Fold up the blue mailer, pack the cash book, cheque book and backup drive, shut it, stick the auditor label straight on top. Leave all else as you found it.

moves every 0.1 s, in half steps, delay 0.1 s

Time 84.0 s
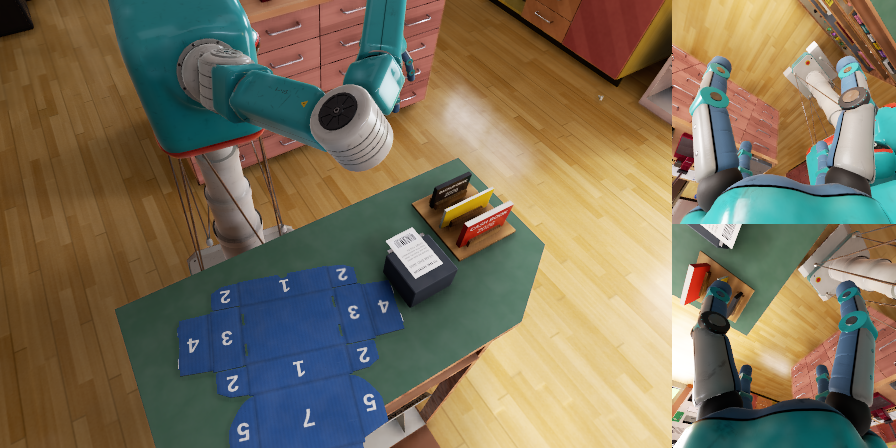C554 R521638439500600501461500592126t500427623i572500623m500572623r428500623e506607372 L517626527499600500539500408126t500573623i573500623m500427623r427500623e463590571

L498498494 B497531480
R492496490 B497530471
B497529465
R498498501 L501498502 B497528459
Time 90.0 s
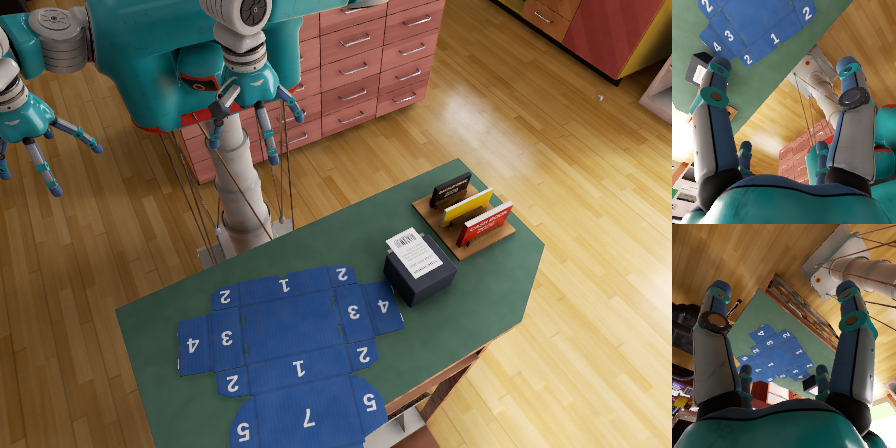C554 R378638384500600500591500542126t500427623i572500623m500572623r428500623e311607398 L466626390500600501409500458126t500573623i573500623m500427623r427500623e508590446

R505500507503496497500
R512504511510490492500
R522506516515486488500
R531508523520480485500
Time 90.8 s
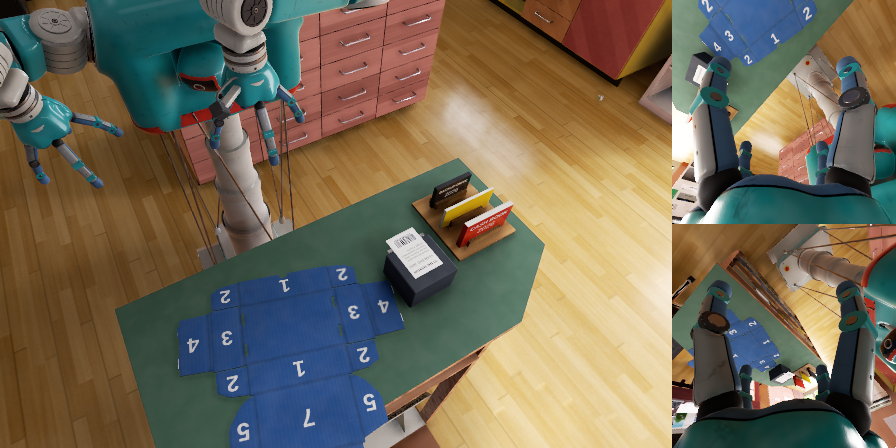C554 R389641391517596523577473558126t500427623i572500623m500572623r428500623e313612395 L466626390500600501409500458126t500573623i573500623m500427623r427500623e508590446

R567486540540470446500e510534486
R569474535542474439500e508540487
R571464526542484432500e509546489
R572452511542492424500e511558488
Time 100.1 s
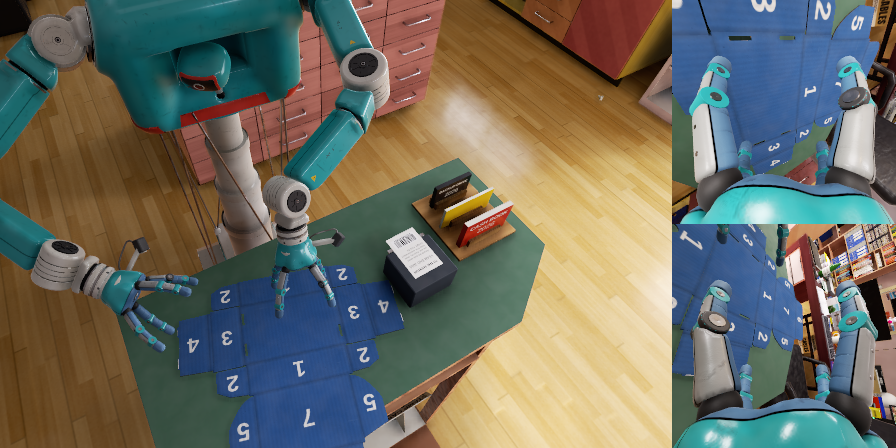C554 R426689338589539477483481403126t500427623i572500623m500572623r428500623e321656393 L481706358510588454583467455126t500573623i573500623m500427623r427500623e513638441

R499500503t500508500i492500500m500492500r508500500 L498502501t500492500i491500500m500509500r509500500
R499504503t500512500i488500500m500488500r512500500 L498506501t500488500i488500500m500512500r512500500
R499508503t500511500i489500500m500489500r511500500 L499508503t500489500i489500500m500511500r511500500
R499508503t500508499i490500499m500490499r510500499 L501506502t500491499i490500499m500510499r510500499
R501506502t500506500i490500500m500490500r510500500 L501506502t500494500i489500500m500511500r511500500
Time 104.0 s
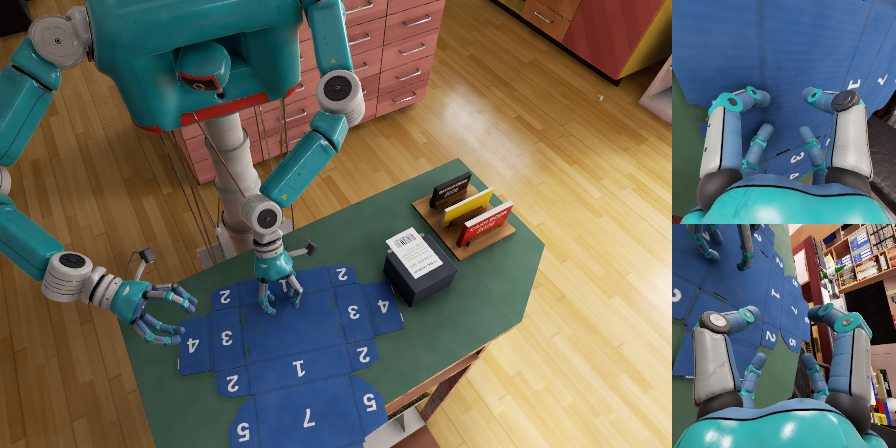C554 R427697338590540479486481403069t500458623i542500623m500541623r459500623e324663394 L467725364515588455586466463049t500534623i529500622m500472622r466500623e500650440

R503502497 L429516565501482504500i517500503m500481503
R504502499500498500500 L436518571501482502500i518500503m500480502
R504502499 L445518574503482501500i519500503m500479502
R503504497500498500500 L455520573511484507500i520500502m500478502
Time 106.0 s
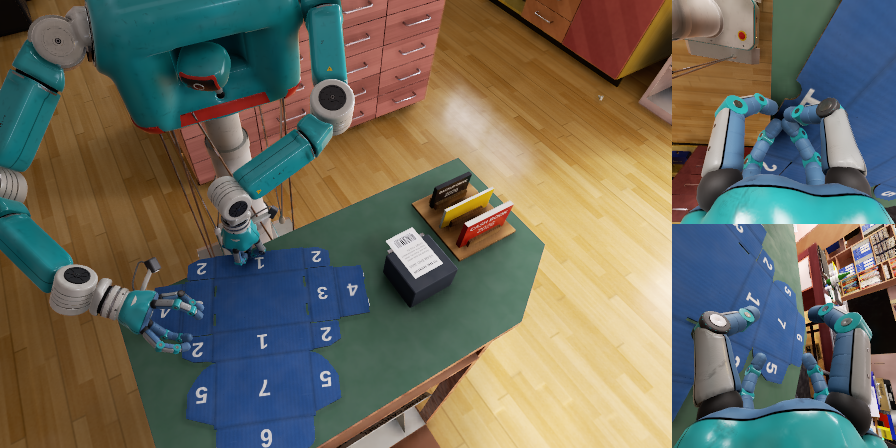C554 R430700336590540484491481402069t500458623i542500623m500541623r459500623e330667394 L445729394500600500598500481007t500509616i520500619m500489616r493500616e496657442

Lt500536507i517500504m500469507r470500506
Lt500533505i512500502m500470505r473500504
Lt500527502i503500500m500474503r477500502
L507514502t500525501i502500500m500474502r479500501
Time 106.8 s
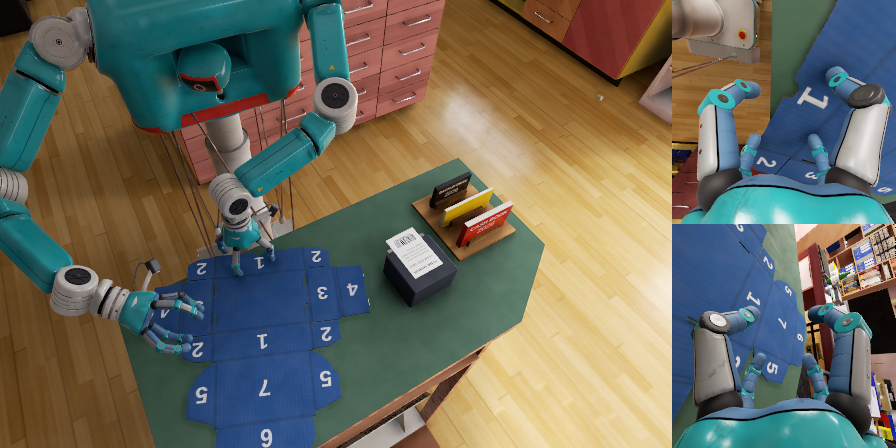C554 R430701336590540484491481402069t500458623i542500623m500541623r459500623e330668394 L446726394499600500598501482111t500565621i543500624m500441622r443500622e498655441

L533478474504466511500t500484503m500516503r512500502
L535482473504464511500t500491501m500516502r511500501
L533482474502464512500
L533480474502464512500r503500500
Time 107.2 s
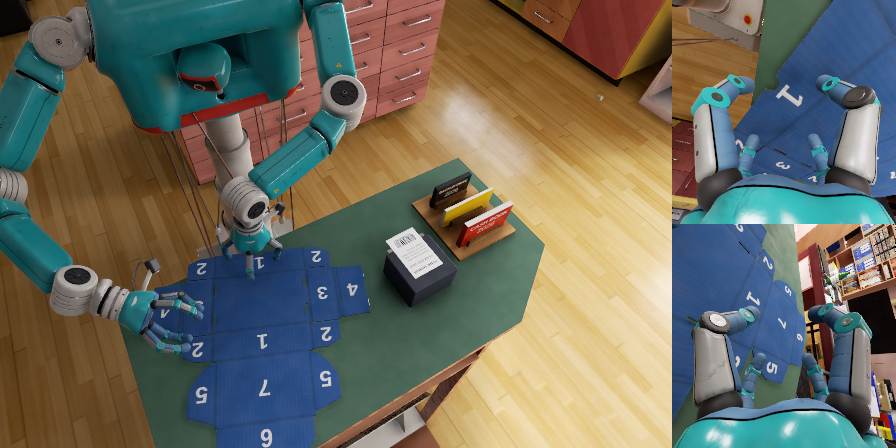C554 R430701336590540484491481402069t500458623i542500623m500541623r459500623e330667394 L452722389492600502599508506090t500550623i548500623m500447623r448500623e502654442

L533480474504464511500
L534484471504464511500
L533490474502464512500
L533496474502464512500
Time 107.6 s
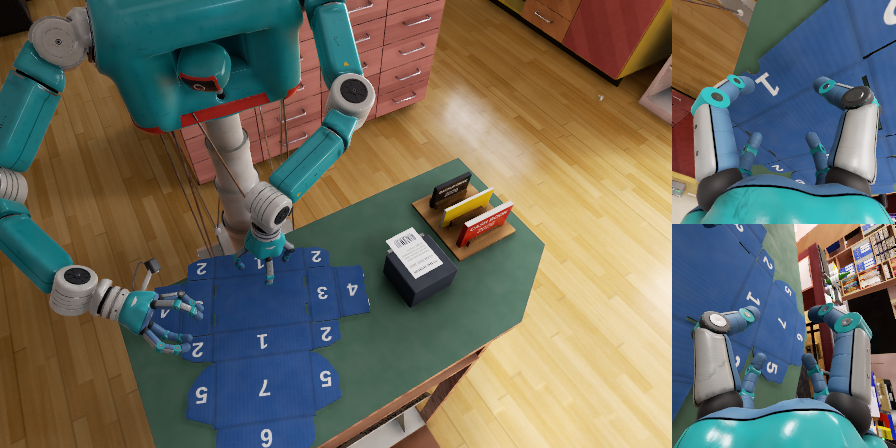C554 R430701336590540484491481402069t500458623i542500623m500541623r459500623e330667394 L459718382483598501593516532085t500549623i548500623m500451623r451500623e506653442

L533500474504464511500
L533500474504464511500
L531500474502464512500
L533500474502466512500
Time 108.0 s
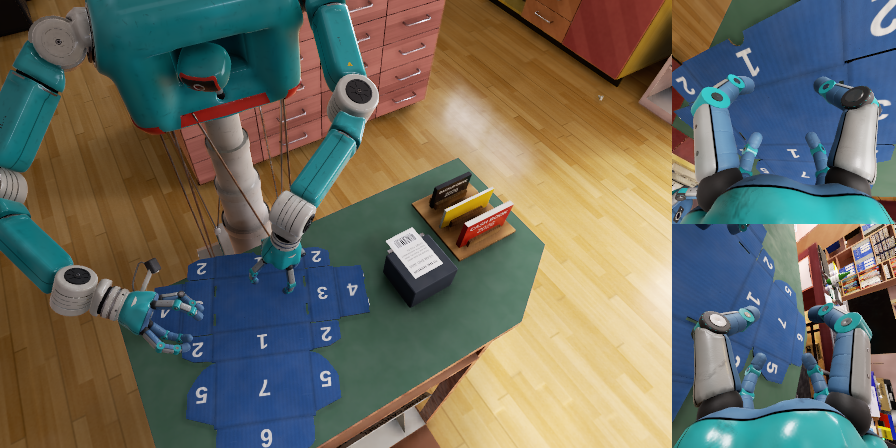C554 R430701336590540484491481402069t500458623i542500623m500541623r459500623e330667394 L466718376474597498579523557085t500549623i548500623m500451623r451500623e507654443

L533500474502464512500
L529500475503466509500
L518500485502480506500
L505496496
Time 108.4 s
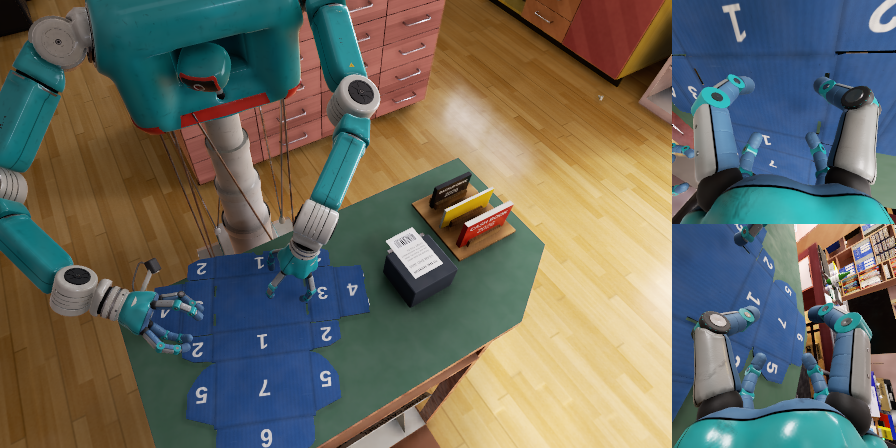C554 R430701336590540484491481402069t500458623i542500623m500541623r459500623e330667394 L473719370467594492559527576085t500549623i548500623m500451623r451500623e507655443

hold
hold
hold
hold
L500510500
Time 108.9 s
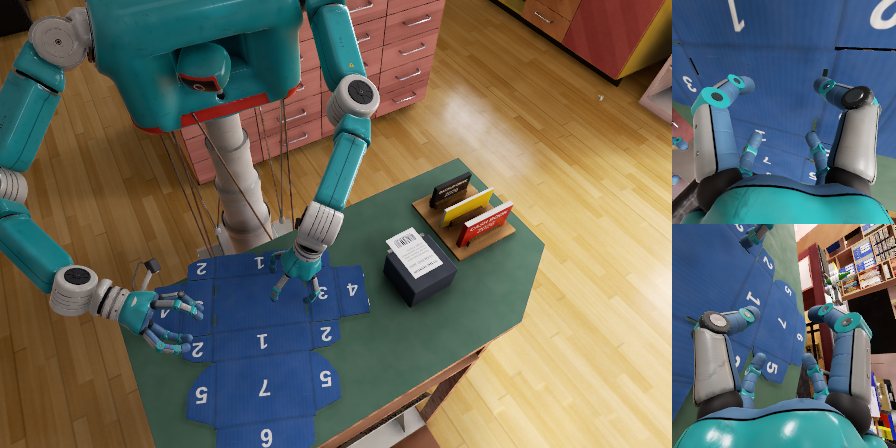C554 R430701336590540484491481402069t500458623i542500623m500541623r459500623e330667394 L473719369466594491557527577085t500549623i548500623m500451623r451500623e507655443

L500520500
L498522501
L499520503
L499516503
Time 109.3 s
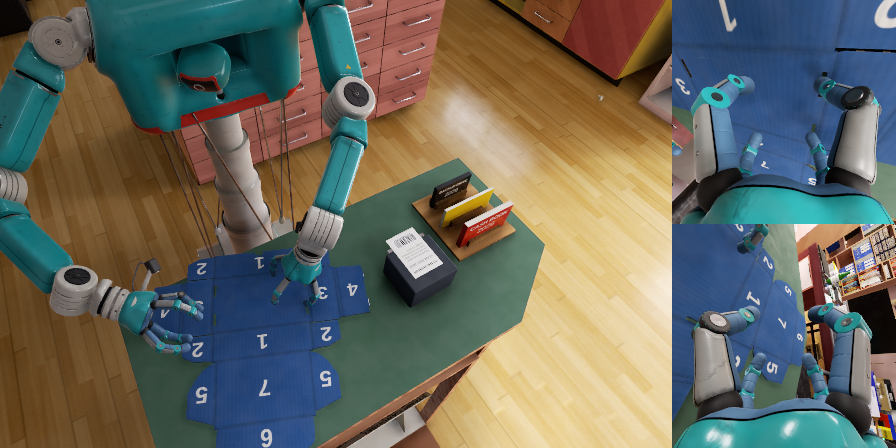C554 R430701336590540484491481402069t500458623i542500623m500541623r459500623e330667394 L474723369466594492557527577085t500549623i548500623m500451623r451500623e504656443

L501512502
L500512500
L498512501
Lt500502501
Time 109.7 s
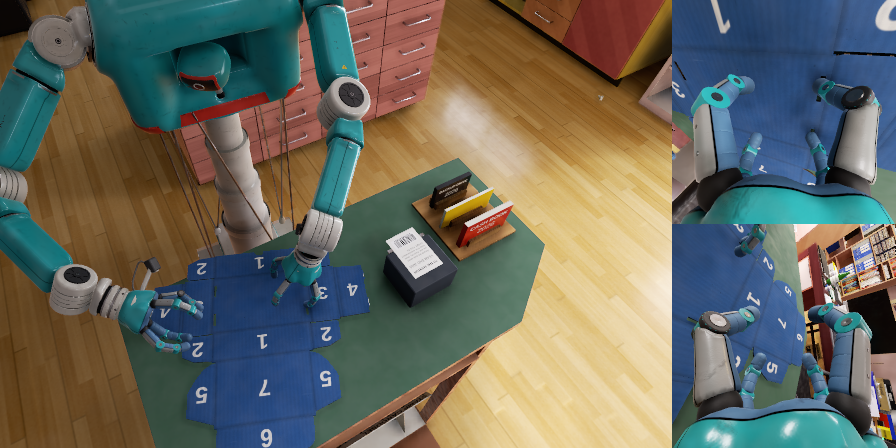C554 R430701336590540484491481402069t500458623i542500623m500541623r459500623e330667394 L474724369467594492557526578083t500547623i548500623m500451623r451500623e502656443

Lt500502501
Lt500503501
L497510510501504502500
L495508521503508503500t500504501
L483508538503504503500e544518518
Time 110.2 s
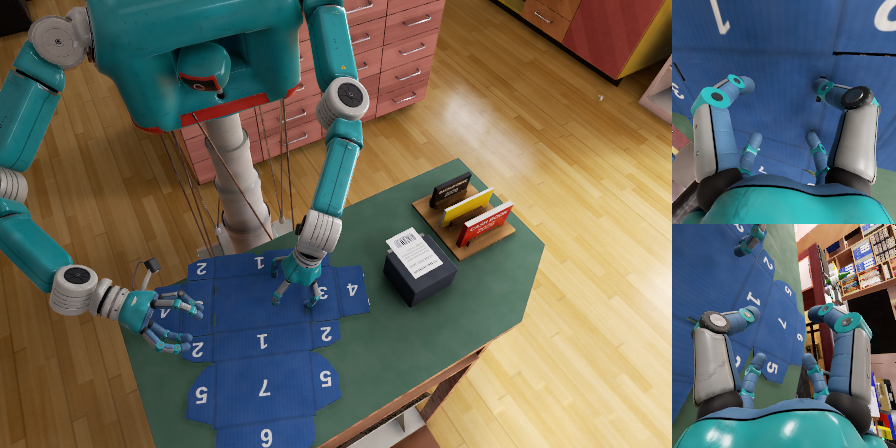C554 R430701336590540484491481402069t500458623i542500623m500541623r459500623e330667394 L474724370468594494558525577082t500546623i548500623m500451623r451500623e502656442

L474508553503496503500t500507501
L467508562503488503500
L463508564501480504500t500507501
L458508563501476504500t500507500r502500501
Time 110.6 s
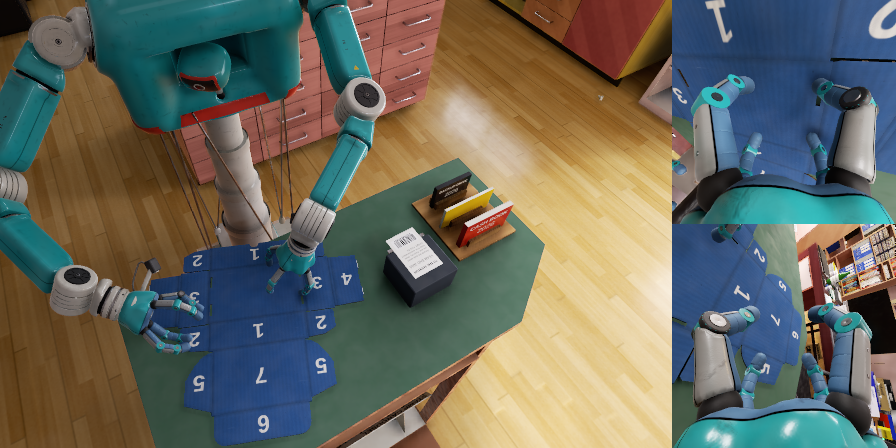C554 R430701336590540484491481402069t500458623i542500623m500541623r459500623e330667394 L469724379467594495557524579083t500547623i548500623m500451623r450500623e513659447

L455508564501474502500
L453510565501474502500
L454508563499476503500t500506500
L462508555499480503500
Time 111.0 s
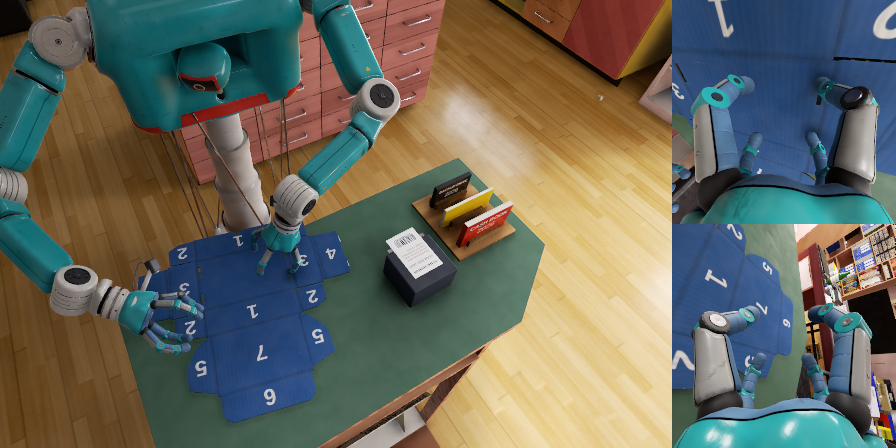C554 R430701336590540484491481402069t500458623i542500623m500541623r459500623e330667394 L461724391468594490542524588084t500548623i548500623m500451623r452500623e521664453

L467510545501482504500t500506500
L478510529
L491510516501496502500
Lr499500500
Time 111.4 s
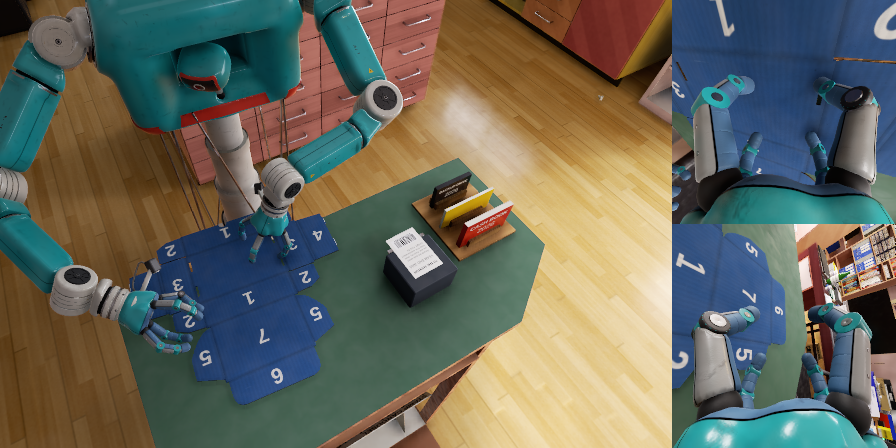C554 R430701336590540484491481402069t500458623i542500623m500541623r459500623e330667394 L455724399469594486531524592084t500548623i548500623m500451623r452500623e522667456

hold
L498510507501498502500
R494496502500502500500 L498510507501492502500t500507499
R489496504500506500500 L498510505501488502500
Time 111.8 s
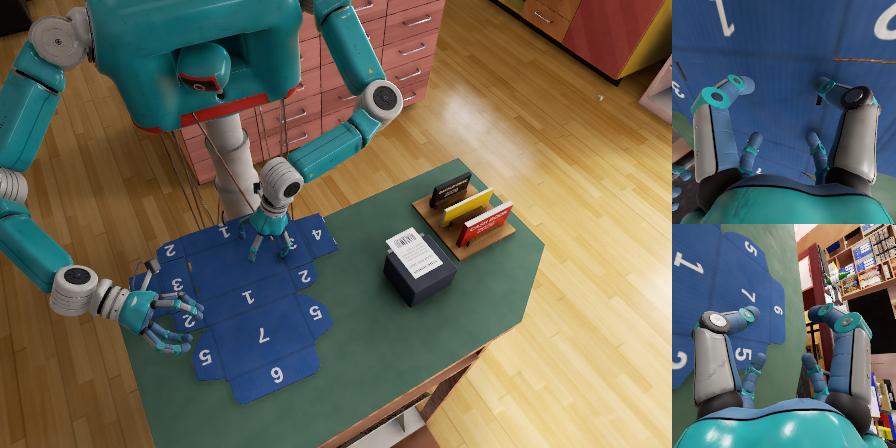C554 R430701336590540484491481402069t500458623i542500623m500541623r459500623e330667394 L454724399469594486530524592084t500548623i548500623m500451623r452500623e522667456

R486498507500508500500 L499508503499486503500t500506500e502506506
R486498507499508498500 L499508503499484503500
R485498505500508500500 L501508502498488501500
R487498505500506500500 L499508503500492500500r496500501
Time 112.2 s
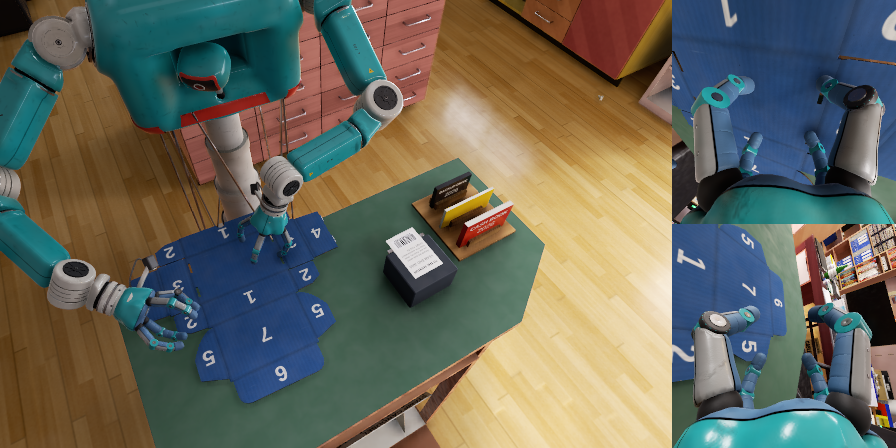C554 R427701337590539479486481403069t500458623i542500623m500541623r459500623e326666395 L455724398471594483522524595087t500551623i548500623m500451623r454500623e523667457

Lt500503501
Lt500502501r494500500
hold
Lt500501501r493500500
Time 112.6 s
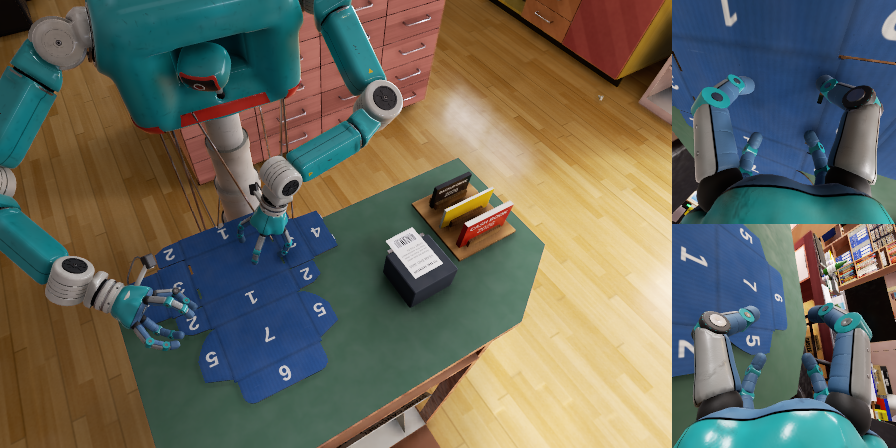C554 R426701337589539477484481403069t500458623i542500623m500541623r459500623e324666396 L455724398471594483520523595087t500551623i548500623m500451623r454500623e522667457

Lr493500500
Lt500501500
Lt500501500
L500510500499496503500r493500499
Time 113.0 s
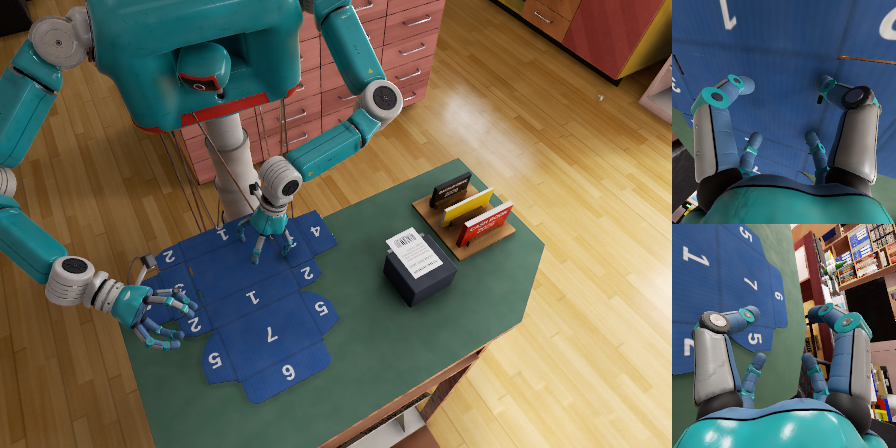C554 R426701337589539477484481403069t500458623i542500623m500541623r459500623e324666396 L455724398471594483520523595086t500550623i548500623m500451623r453500623e522667457

R500498500500502500500 L501510497t500501500
L502508495498496501500t500499500r492500499
R501498497 L504508494r492500500
L506508494496496501500
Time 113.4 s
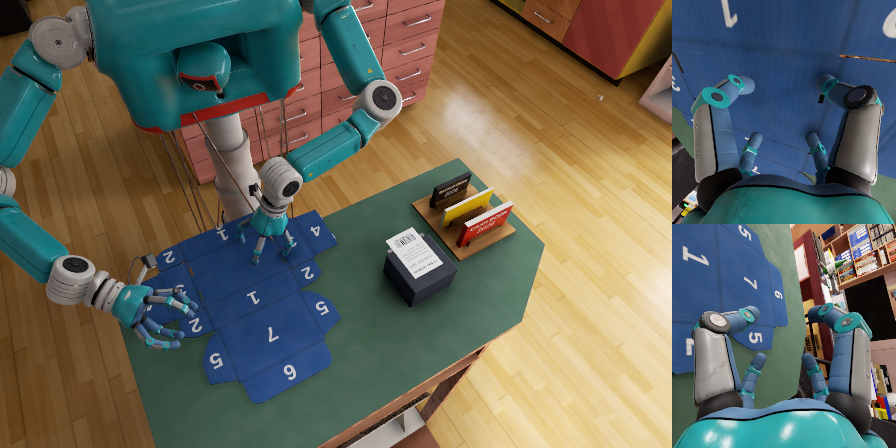C554 R426701337589539477483481403069t500458623i542500623m500541623r459500623e324665396 L455724397471594483519523596088t500552623i548500623m500451623r452500623e522667456

Lt500496501
Lt500495501
Lt500494501
Lt500493501
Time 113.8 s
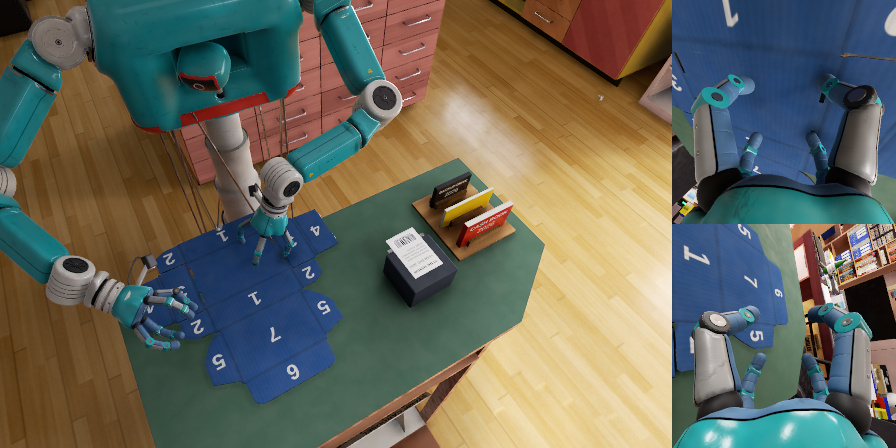C554 R426701337589539477483481403069t500458623i542500623m500541623r459500623e324666396 L455724397471594482517523596089t500553623i548500623m500451623r451500623e522667457

Li495500499m500506500r504500500
Lt500490500i489500499m500511500r511500500
Lm500511500r512500500
R501498497 Li495500500m500505500r508500500
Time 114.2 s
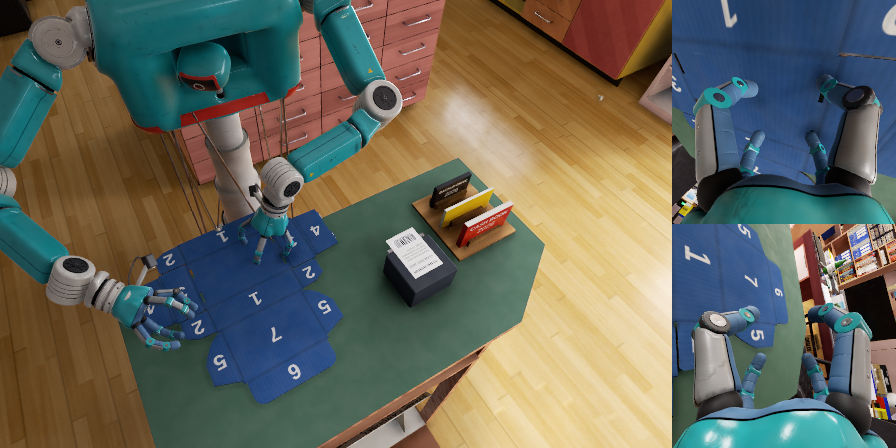C554 R426701337589539477483481403069t500458623i542500623m500541623r459500623e324666396 L456724397471594483517523596079t500550623i542500623m500458623r454500623e522667457

L499508498t500495500i501500500m500499500r502500500
R500498500 Lt500494500i500500501m500501500r504500500
Lt500495500i501500500m500499500r503500500
L496506499497508499500t500492500i496500500m500504500r507500500
L479504505494538489500t500481497i481500495m500519495r523500495
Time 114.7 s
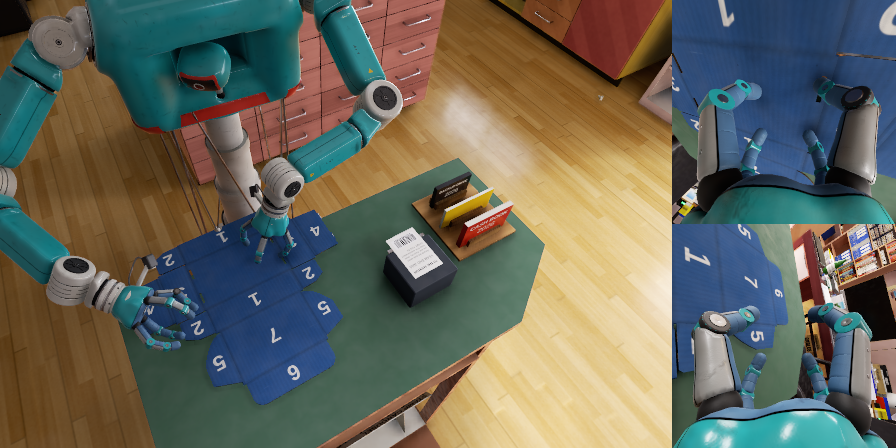C554 R427701337589539477483481403069t500458623i542500623m500541623r459500623e325666395 L456724397471594482517523596074t500548623i540500623m500461623r457500623e522667457

L460498512493570481500t500471493i466500487m500534487r538500487
L450492515494584477500t500467487i460500479m500540479r544500478
L454488514493586475500t500505503i512500505m500488505r489500505
L458488514494580477500i525500511r475500511
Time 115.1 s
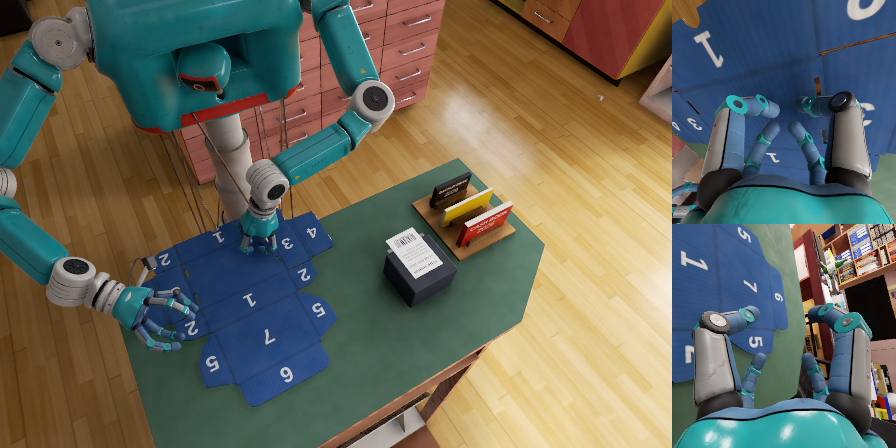C554 R426701336589539477483481403069t500458623i542500623m500541623r459500623e325666395 L449724399477597490558522579015t500518616i510500612m500491612r491500612e516663451

L474490509495550487500
hold
hold
R501496504 L491496505498516494500t500501500i502500500m500498500r497500500
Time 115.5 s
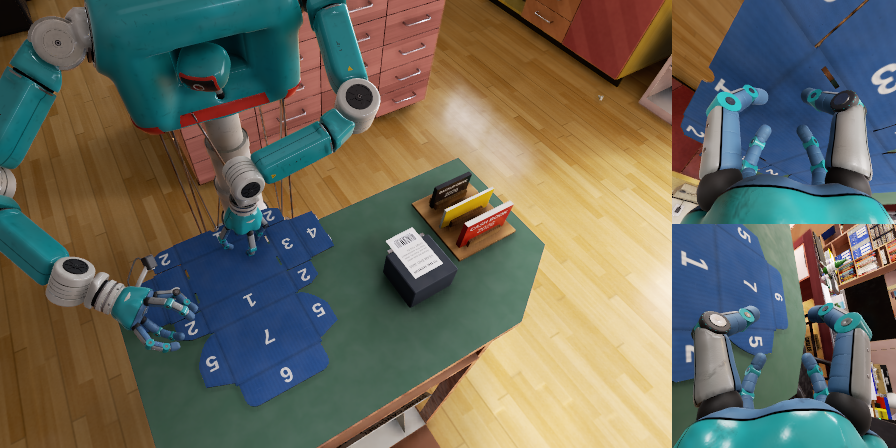C554 R426701336589539477483481403069t500458623i542500623m500541623r459500623e325666395 L443723401484599495585516550053t500534623i533500623m500467623r468500623e510659446

R501496504 L479494507498536488500t500501500
L466494512496558482500i501500500r499500500
L458498514495574479500
L455508516494582477500
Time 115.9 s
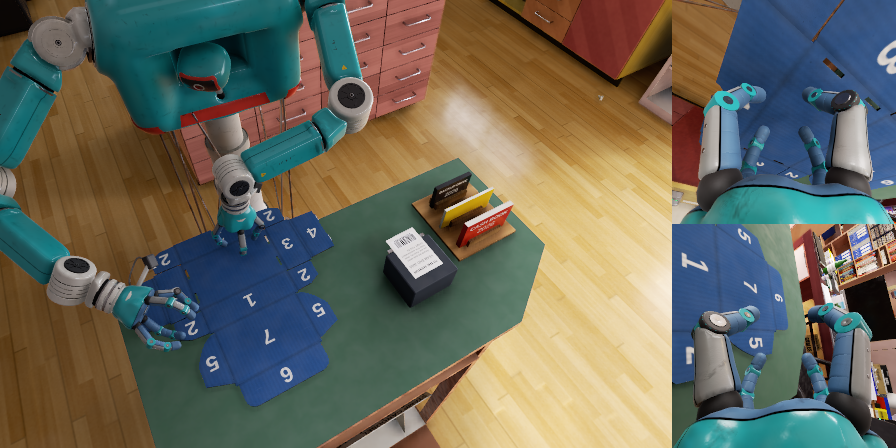C554 R427701337589539477483481403069t500458623i542500623m500541623r459500623e325665395 L440722402491599496596510527056t500535623i535500623m500465623r465500623e504656443

R500500500499500496500 L457518515494578477500
R508520497496498489500 L472520512491550480500
R514544497495498479500 L490516508487518486500
R518556496493498473500 L499516503484502491500
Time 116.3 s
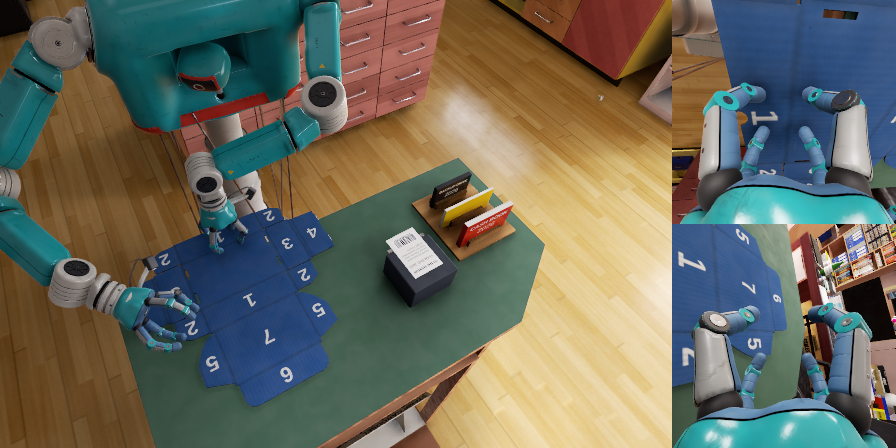C554 R427702336590536477483481403069t500458623i542500623m500541623r459500623e326670397 L432726405504600492597494475057t500535623i535500623m500465623r465500623e492653440

R518552496493498473500 L501516502485498493500m500499500
R525530500495490480500 L499508503490500495500
R534508505498484488500 Lm500499500
R542496506497480491500r499500500
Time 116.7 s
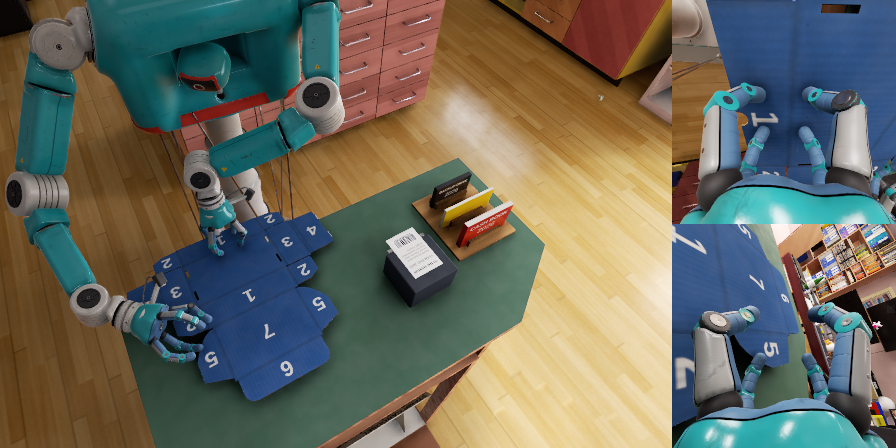C554 R432713336596518479483480403069t500458623i542500623m500541623r459500623e340686405 L432729405510598482596486475056t500535623i535500623m500466623r465500623e490654440

R543496508497478491500
R543496508499478490500r498500501
R539496508499480492500
R525496504501488496500r498500501 Li501500501
